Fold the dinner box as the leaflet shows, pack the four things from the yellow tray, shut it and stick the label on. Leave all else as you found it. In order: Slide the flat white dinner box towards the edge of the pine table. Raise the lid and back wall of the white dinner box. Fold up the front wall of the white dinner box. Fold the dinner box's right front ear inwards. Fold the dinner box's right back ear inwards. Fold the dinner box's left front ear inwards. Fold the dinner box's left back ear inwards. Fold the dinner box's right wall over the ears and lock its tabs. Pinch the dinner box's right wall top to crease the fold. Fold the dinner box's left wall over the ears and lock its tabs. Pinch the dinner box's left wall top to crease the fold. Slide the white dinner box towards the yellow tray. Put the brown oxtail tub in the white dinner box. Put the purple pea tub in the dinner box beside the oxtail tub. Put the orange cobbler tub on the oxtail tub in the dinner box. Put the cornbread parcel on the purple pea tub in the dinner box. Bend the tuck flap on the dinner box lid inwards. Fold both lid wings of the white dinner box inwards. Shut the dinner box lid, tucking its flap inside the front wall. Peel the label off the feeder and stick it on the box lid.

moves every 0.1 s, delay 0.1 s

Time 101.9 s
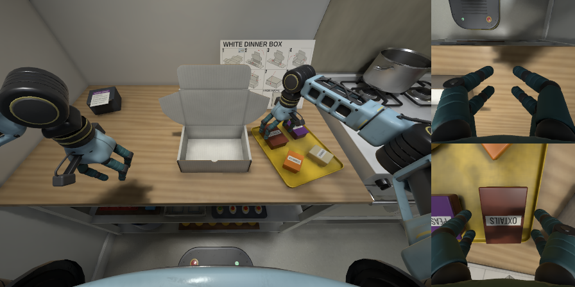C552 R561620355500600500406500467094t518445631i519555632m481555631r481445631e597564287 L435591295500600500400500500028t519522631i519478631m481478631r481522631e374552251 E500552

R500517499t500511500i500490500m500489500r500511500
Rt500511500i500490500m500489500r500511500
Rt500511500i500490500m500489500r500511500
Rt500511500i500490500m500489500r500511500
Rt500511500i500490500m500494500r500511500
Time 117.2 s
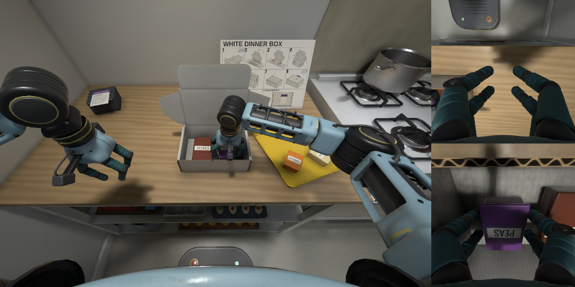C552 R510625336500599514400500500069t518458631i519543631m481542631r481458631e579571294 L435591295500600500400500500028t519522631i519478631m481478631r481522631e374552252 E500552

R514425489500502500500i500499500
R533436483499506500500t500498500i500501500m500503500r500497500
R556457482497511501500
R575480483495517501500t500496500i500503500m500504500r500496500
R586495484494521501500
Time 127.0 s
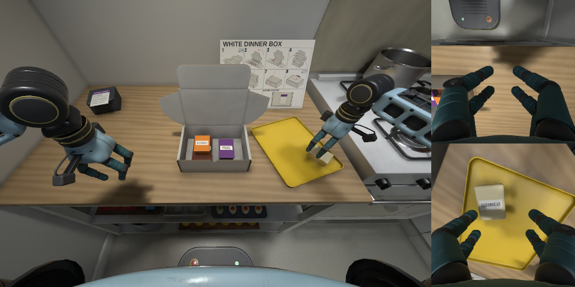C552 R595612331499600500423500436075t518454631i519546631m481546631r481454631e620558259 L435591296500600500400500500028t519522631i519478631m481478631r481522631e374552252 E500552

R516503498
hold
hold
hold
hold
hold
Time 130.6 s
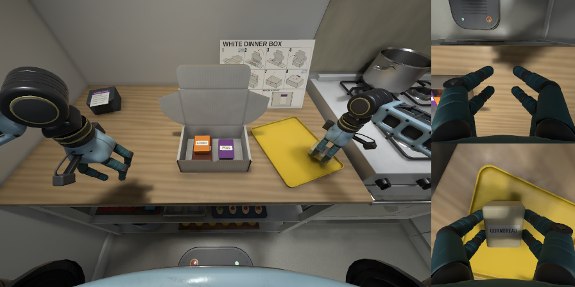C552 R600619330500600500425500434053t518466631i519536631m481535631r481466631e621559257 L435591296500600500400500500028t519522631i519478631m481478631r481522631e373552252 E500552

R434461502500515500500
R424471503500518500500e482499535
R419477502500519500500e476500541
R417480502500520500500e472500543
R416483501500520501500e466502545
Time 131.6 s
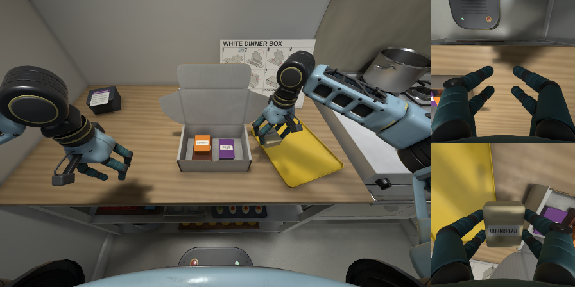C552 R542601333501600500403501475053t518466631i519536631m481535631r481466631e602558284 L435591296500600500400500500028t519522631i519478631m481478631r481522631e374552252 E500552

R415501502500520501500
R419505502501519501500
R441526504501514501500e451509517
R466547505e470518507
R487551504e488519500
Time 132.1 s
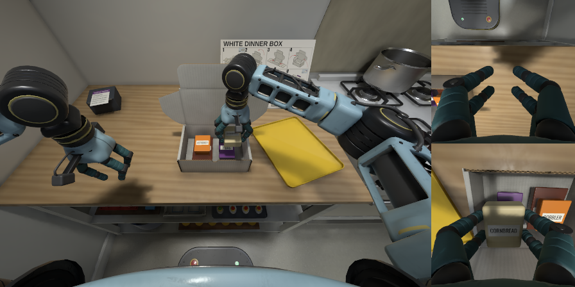C552 R512605335501600500400501498053t518467631i519536631m481536631r481466631e579560297 L435591295500600500400500500028t519522631i519478631m481478631r481522631e374552252 E500552

R498542502
R502525501
hold
hold
hold
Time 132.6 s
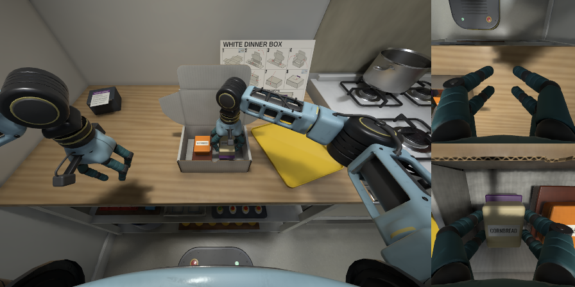C552 R510618336500600500400500500053t518467631i519536631m481536631r481466631e576566296 L435591295500600500400500500028t519522631i519478631m481478631r481522631e374552251 E500552

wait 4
R502500499
R503500499
hold
hold
hold
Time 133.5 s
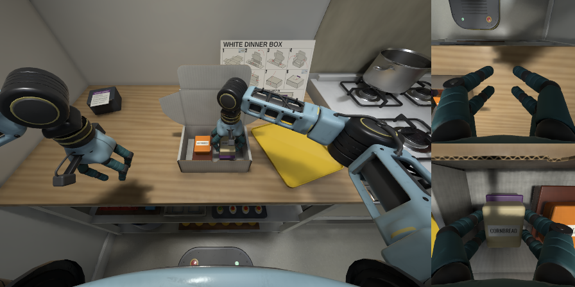C552 R511618336500600500400500500053t518467631i519536631m481536631r481466631e576566296 L435591296500600500400500500028t519522631i519478631m481478631r481522631e374552252 E500552

hold
Rt500505499i500493499m500493499r500507499 L505487519488488489500t500503500i500497501m500497500r500503500
R501496498t500501500i500501500m500501500r500501500 L510476539477477477500t500506500i500494501m500494500r500506500
R503474497t500498500i500502500m500502500r500498500 L514466557467467467500r500506500
R509451494499502502500t500496500i500504500m500504500r500496500 L515463564463463463500t500504500i500495500m500495500r500505500
R527443491496510510500t500492500i500506500m500506500r500492500 L516463565462461461500t500503500i500496500m500496500r500504500
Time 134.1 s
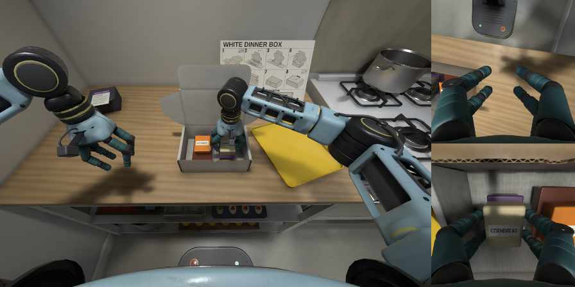C552 R511617336500600500400500500056t518466631i519538631m481538631r481465631e577566297 L437586304519597483403516481037t519527631i519474631m481473631r481526631e377553259 E500552

R548450488492520519500i500505500m500505500 L518465564462461461500t500503500i500496500r500503500
R567464490487530529500t500496500i500502500m500502500r500496500 L521468564462461461500
R577474494484536536500t500500501i500499500m500499500r500499500e581509446 L523471565462461461500
R578481499482540540500t500501500 L524474566462460461500r500501500
R574483503482542542500i500499500m500499500 L524476565462460462500e521528518
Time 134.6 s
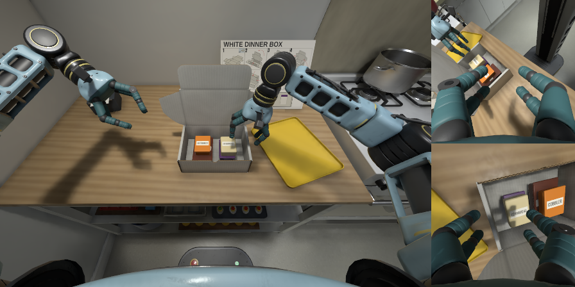C552 R527600333474596493407476527068t518458631i519542631m481542631r481459631e597564286 L446572329575557466442532425045t519530631i519469631m481470631r481530631e386558275 E500552

R566485507481543542500t500504500i500494500m500494500r500506500 L521479558465464465500e519534512
R558486511481543542500t500505500i500495500m500495500r500505500 L520483550470469470500e519539508
R547488516480543542500i500495500m500495500r500505500 L527488540478477477500e521537507
R538489521480543542500t500504500i500495500m500495500r500505500 L535492531485484484500e524532509
R529490526479543542500t500504500i500495500 L530495520491490491500e519522508
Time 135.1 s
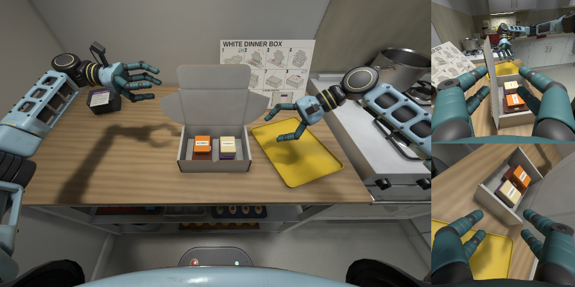C552 R550593336424565502459450576057t518463631i519537631m481537631r481463631e617566262 L455563351599508492491506401045t519531631i519469631m481470631r481531631e394570280 E500552

R522491530479542542500t500502500i500497500 L520497510e512513505
R515492536479542542500t500506499i500492499m500491499r500509499e503515481 Le505506502
R510493543479540542500t500505500i500495500m500495500r500505500e495529489 L502499500500499499500
R505495549481532537500t500502500i500499500m500499500r500501500e485539504
R499498553485523531500t500503500i500495500m500495500r500505500e474546518
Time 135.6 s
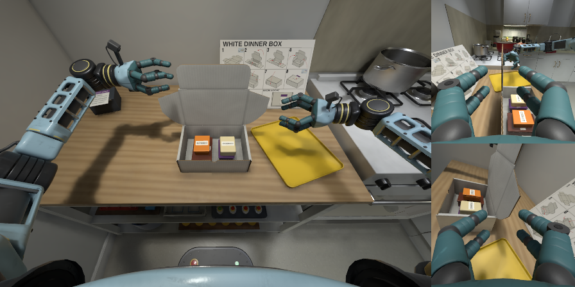C552 R557588349410522538531471591043t518470631i519530631m481529631r481471631e620570252 L463561357600500500500499400045t519531631i519469631m481470631r481531631e398575282 E500552

R488500550489515523500t500500501i500500501m500499500r500501500e467545528
R479501544492510517500t500503499i500495499m500494499r500506499e464540530
R480501530495506511500t500501500i500501500m500501500r500499500
hold
R493500506
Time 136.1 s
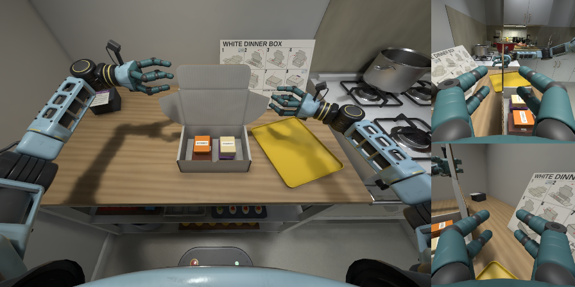C552 R554588367416502555555499584038t518473631i519527631m481526631r481474631e610585260 L463562357600500500500499400045t519531631i519469631m481470631r481531631e398575282 E500552

Rt500499500i500501500
hold
hold
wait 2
R499499498
hold
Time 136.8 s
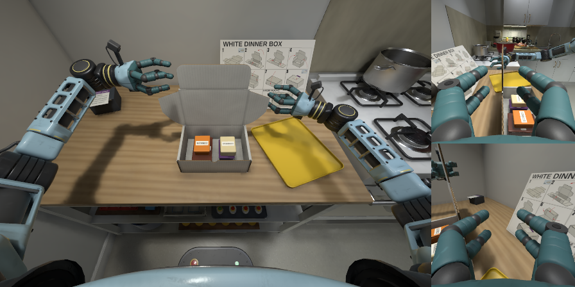C552 R552588369417501556556501583040t518472631i519528631m481528631r481472631e608587262 L463561357600500500500499400045t519531631i519469631m481470631r481531631e399575282 E500552

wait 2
L509500498t500496500i500505500m500504500r500496500
L517500498t500496499i500506499m500507499r500494499
L523500497t500495500i500505500m500505500r500496500
R500499499 L524499498501500500500t500495500i500505500m500505500r500495500
L521499498t500495500i500505500m500505500
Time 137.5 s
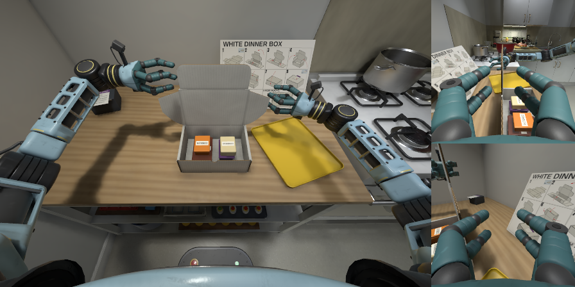C552 R552588369417501556556501583040t518472631i519528631m481528631r481472631e608587262 L467562357600500500500499400037t519527631i519474631m481475631r481526631e399576282 E500552

L518499497503500500500t500490500i500510500m500510500r500490500
L512500493512500500500t500495500i500505500m500505500r500490500
L506501489524500500500t500495500i500505500m500505500r500496500
L502503484538500500500t500496500i500504500m500504500r500496500e495511490
L500505481549500500500t500495499i500507498m500507498r500495499e494513487
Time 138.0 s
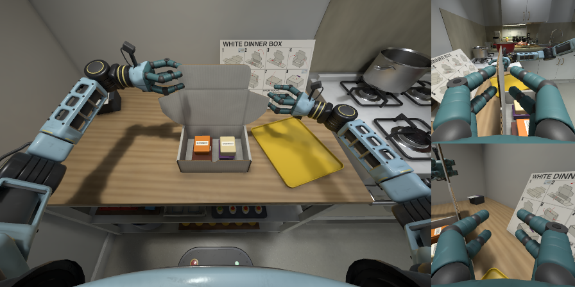C552 R552588369417501556556501583040t518472631i519528631m481528631r481472631e608587262 L473562355600500500500509400020t519518631i519482631m481482631r481517631e401578282 E500552

L500509480556500500500t500490496i500515494m500515494r500486495e495516486
L500512480561500500500t500488495i500520491m500519491r500481492
L500516482563500501500t500502501i500500501m500496502r500501501
L499520485565500501500t500507503
L499523489564500501500m500487505
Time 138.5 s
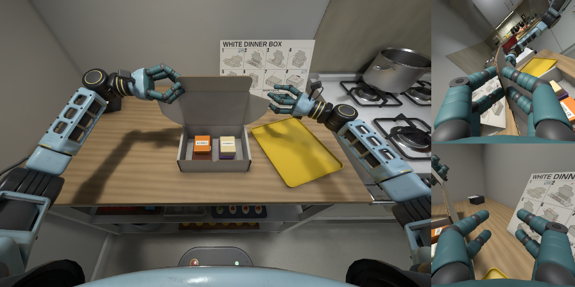C552 R552587369417501556556501583040t518472631i519528631m481528631r481472631e608587262 L474564349600500500500573431005t519507628i519485630m481496627r481513630e399585277 E500552

L500523492561501501500i500505499m500494502e509519492
L501522496555500501500i500511497m500498500e510516494
L501521498549500501500i500514497e510513497
L500518501540500501500i500517496m500501500r500499500e510510499
L500514502531500501500i500518495e508508500
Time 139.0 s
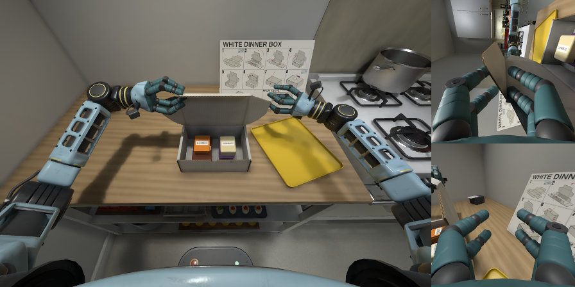C552 R552587369417501556556501583040t518472631i519528631m481528631r481472631e608587263 L473572346600499500501600503023t519514631i519475634m481485631r481514631e402592274 E500552

L500509502520500501500i500518494
Li500516494
Lr500503500
hold
Lr500503500
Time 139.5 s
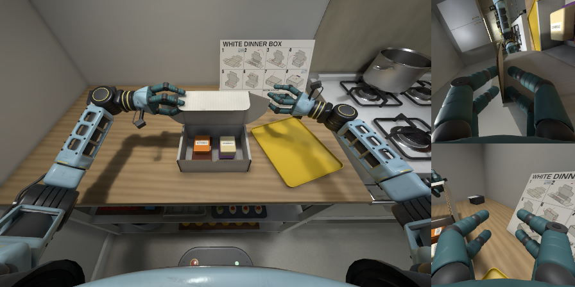C552 R552587369417501556556501583040t518472631i519528631m481528631r481472631e608587262 L473575346600500501500595531011t519514631i519487631m481486631r481512631e403594273 E500552

hold
Li500508497r500503501
Li500507497
L499498499491501499500t500503501i500503498m500497500r500506501
L499493498477501499500t500503500i500502498r500506500
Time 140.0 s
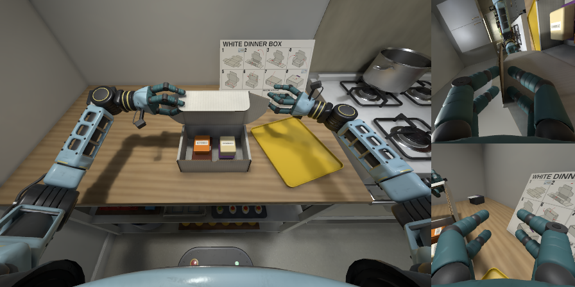C552 R552587369417501556556501583040t518472631i519528631m481528631r481472631e608587262 L474575346600500501500595531009t519514631i519489630m481486631r481514631e403594273 E500552

L499487498461501499500t500506500i500496499m500494500r500510500
L499482499450500499500i500496499m500495500r500509499
L499480501446500500500t500507500i500492499m500492500e489482506
L499480503448500499500i500492499r500503500e491481508
L486484504458500499500t500504500i500493500r500501500
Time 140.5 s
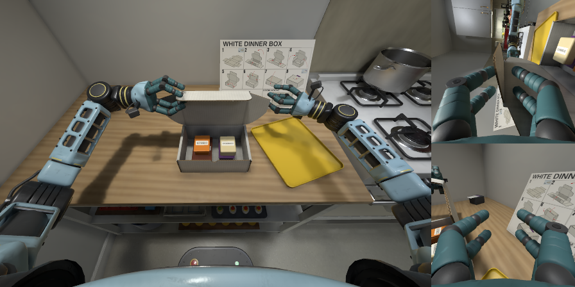C552 R552587369417501556556501583040t518472631i519528631m481528631r481472631e608587262 L474571346600500500500599485023t519521631i519482630m481479631r481525631e401591274 E500552

L462488504472500499500i500495501r500499500
L445493505478497498500t500502500m500498500r500501500
L442496507474494497500t500501500i500498501r500501500
L450498510466491496500t500502500i500498501m500498500
L460499513460489495500t500501500e482488488
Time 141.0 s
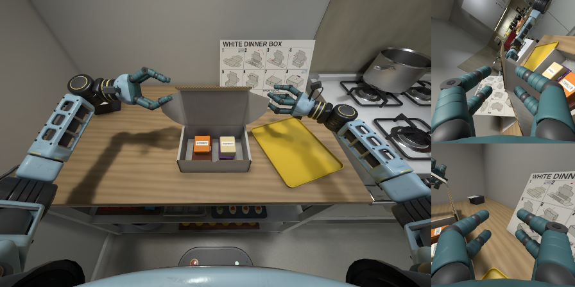C552 R552588369417501556556501583040t518472631i519528631m481528631r481472631e608587262 L461567348600499503502582443035t519526631i519475630m481474631r481526631e395585273 E500552

L467501515458487494500t500502500i500498501m500498500r500501500e484490488
L471504517457485493500t500501500i500499500e488495488
L474513521459482491500r500501500e491501487
L477525527462477490500e493506485
L481535532468474490500
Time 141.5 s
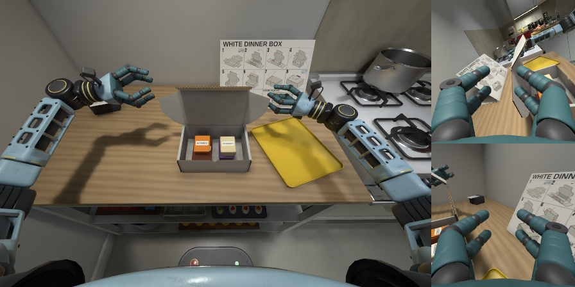C552 R552588369417501556556501583040t518472631i519528631m481528631r481472631e608587262 L447568355598498521520540410039t519528631i519473631m481472631r481527631e389582268 E500552

L485539532474473490500
L494540528481477492500
L506540520487482494500
L512533511492488497500
L512522505
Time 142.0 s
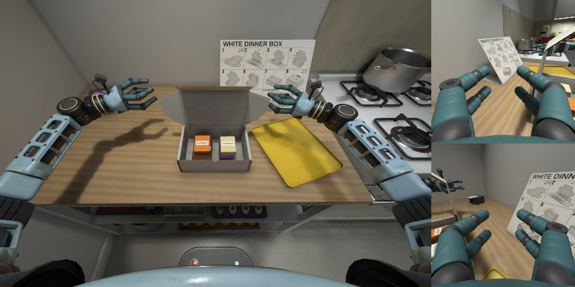C552 R552587369417501556556501583040t518472631i519528631m481528631r481472631e609587262 L442582368586499551551504414039t519528631i519473631m481472631r481527631e389586263 E500552

hold
hold
hold
hold
hold
hold
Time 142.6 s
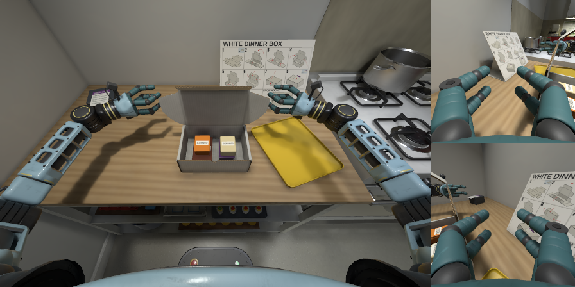C552 R552587369417501556556501583040t518472631i519528631m481528631r481472631e608587262 L445587369583500556556500417039t519528631i519473631m481472631r481527631e390589262 E500552

hold
hold
L500499499
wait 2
R495499492502502500500 L505498493502498500500
R492498485504505500500e501511483 L509498487503496500500
R492498478504508500500 L510499480503493500500
R494499474503511500500 L507499475502490500500e491506469
R495500471501514500500 L506500471501486499500
R494500469501516501500e512503462 L507500469500484499500
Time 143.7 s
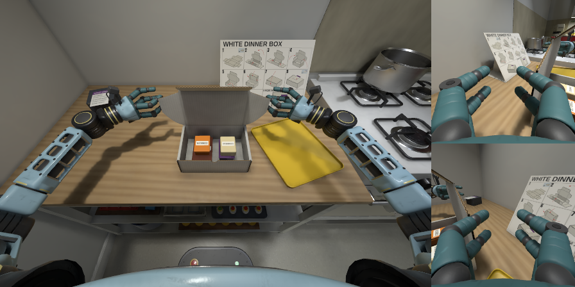C552 R551587364421499562562498579040t518472631i519528631m481528631r481472631e610589255 L447587365579499561561502421038t519527631i519473631m481472631r481527631e388590256 E500552

R490500468500517501500e511500463 L511500468500483499500
R486500468500516501500t500497501e510497469 L515500469500484499500t500504501r500504501
R481500471501513500500t500496501r500496501e510492478 L519500472500487500500
R478501475501507500500t500494501i500502500m500502500r500494501 L522500476t500507501i500497500m500498500r500507501
R474501482500497500500t500494501r500494500 L526500482500502500500t500507500
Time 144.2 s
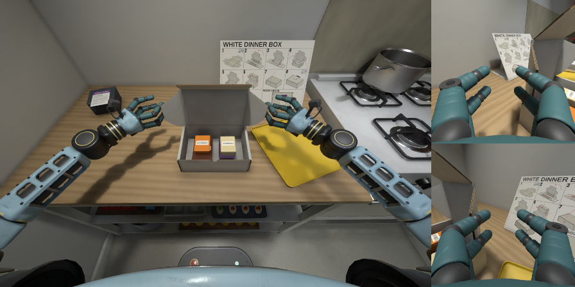C552 R548587354436498576577499564039t518473631i519528631m481528631r481473631e615588242 L450587354565498576576501435038t519526631i519473631m481472631r481527631e382589243 E500552

R471501489500486500500t500492501i500503500m500504500r500493500 L528500489500514500500t500508500i500496500m500496500r500507500
R471500498500471499500r500494500 L528500497500529500500t500506500r500504500
R472500504500459499500t500493500i500504500m500504500 L527500503500542501500t500507500i500496500m500496500
R473500508500450499500r500499500 L528500507500550501500e533513564
R471499509500447499500t500499500i500499500m500499500r500501500 L529499509501553501500t500501500i500501500m500501500r500498500
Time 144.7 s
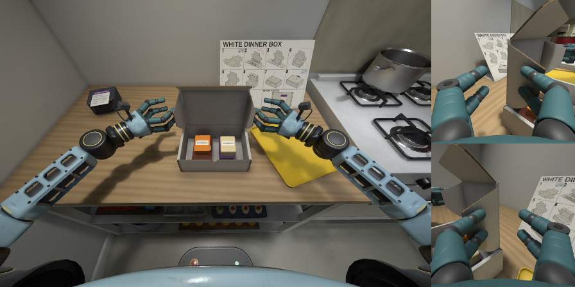C552 R537588350421498561561498579049t518466632i519531631m481532631r481466631e612591247 L461588350580499561561501420049t519534631i519468631m481468631r481533631e385591248 E500552

R470498507500451499500t500506499i500493499m500493499r500507499 L530498507501549501500t500494499i500508499m500508499r500492499
R469497504500459498500t500512498i500485498m500485498r500515498 L530497504501541502500t500488498i500517497m500517497r500484497
R473497501500473498500t500517496i500477494m500477494r500523494 L527497501500527502500t500482496i500526493m500526492r500475493
R478498500t500521494i500471490m500471490r500529490 L523498500500515502500t500482496i500524492m500525491r500476492
R483498500500494499500t500514496i500480492m500480492r500522492 L518498500t500502502i500493502m500493502r500505502
